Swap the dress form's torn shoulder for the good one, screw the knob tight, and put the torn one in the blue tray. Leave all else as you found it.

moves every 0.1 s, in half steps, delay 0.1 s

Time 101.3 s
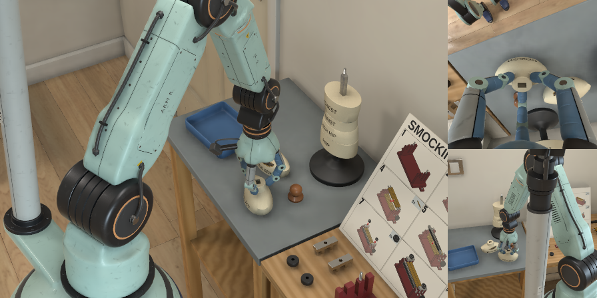C541 R508785552500600500533500594031t500476646i520512646m480511646e485645518

R530408517500492500500i487493494m513493494
R539400521500490500500t500512495i485492493m515492493
R544402525500490500500t500514494i483490491m517490491
R548402525500490500500t500515494
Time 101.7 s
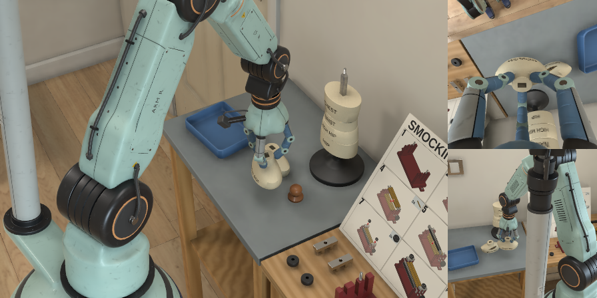C541 R514766555500600500528500596030t500476646i520512645m480511646e480637509

R548404525500490500500
R547404527500490500500t500514494
R547404527498490499500
R548404525498490499500
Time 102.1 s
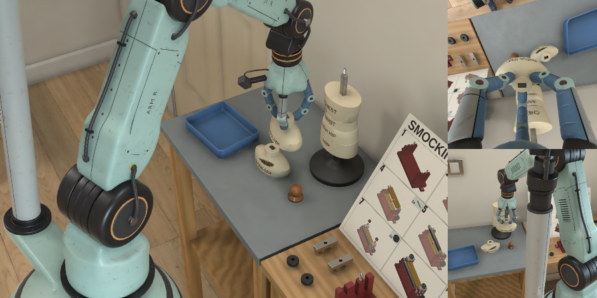C541 R525744561500600501520499598030t500477646i520512645m481511646e478634504

R548406525500490500500
R552406528500490500500
R555410530500490500500
R562422533500490500500
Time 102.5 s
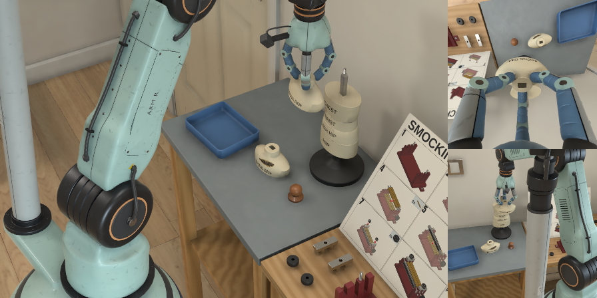C541 R536722566500600500512500599030t500477646i520512645m481511646e479634504

R567440537500490500500
R569470538500492500500
R561496535498492499500
R540516524
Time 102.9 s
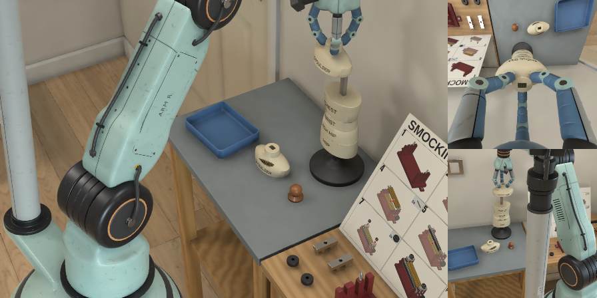C541 R550709574499600500505500600030t500477646i520512645m481511646e489643512

R517522510501498498500
R503514502
R500504500
hold
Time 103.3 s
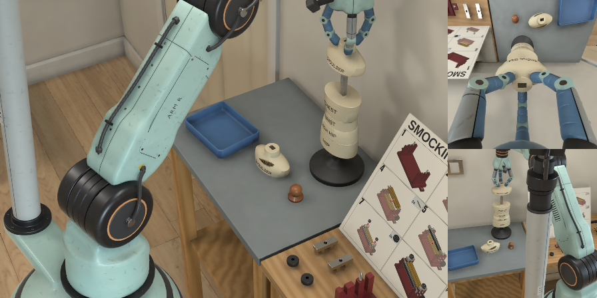C541 R555712577500600500502500600030t500477646i520512645m481511646e493649516

hold
hold
hold
R498502499
R498506499500502500500
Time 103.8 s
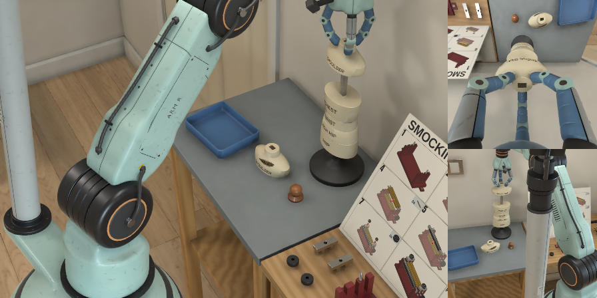C541 R555712577500600500502500600030t500477646i520512645m481511646e493649516

R498508499
R498510499
R498510499
R500510500
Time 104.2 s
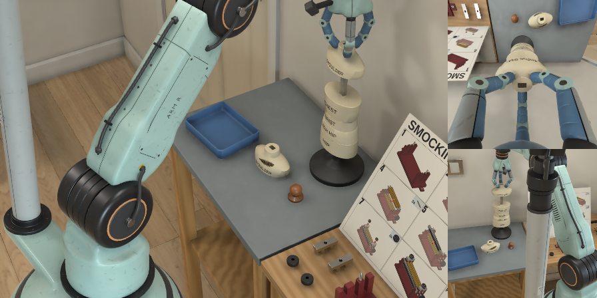C541 R555714577500600500503500600030t500477646i520512645m481511646e493648516

R500510500
R500512500
R500510500
R500510500
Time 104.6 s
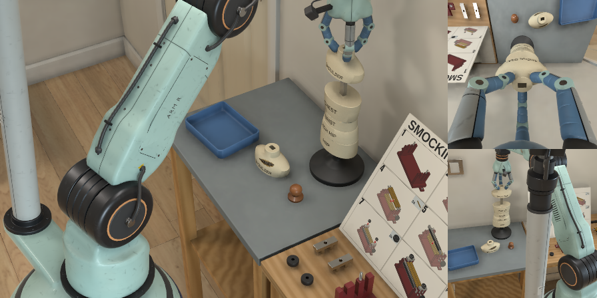C541 R555717577500600500503500600030t500477646i520512645m481511646e493648516

R500510500
R500510500
R500510500
R500510500
